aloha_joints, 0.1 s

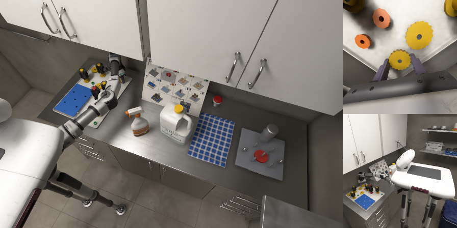R joints 34 91 -94 54 -87 87 -118, 910 -80 17, 1 1 -100, 67 74 1, 54. Torso joints 681. Base. Camera 3 -609 1124, 52 8 -85, 19 -98 3
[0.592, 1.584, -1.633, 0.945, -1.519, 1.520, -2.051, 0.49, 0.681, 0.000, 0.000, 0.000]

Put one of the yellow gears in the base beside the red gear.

[0.608, 1.603, -1.626, 0.991, -1.514, 1.525, -1.990, 0.40, 0.681, 0.000, 0.000, 0.000]
